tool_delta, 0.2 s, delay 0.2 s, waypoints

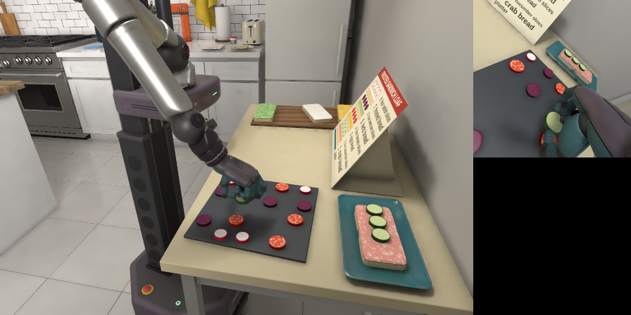R -2 466 640, 0 100 0, 99 0 -12, 20, tips 17 23 106, 17 71 108, 6 44 71, -10 40 63, -21 39 57. Base. Camera 522, -2 47 88, 100 4 0

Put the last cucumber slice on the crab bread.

R477559497500500498498t500500500i500499500m500500500r500500500l500500501 B500499500
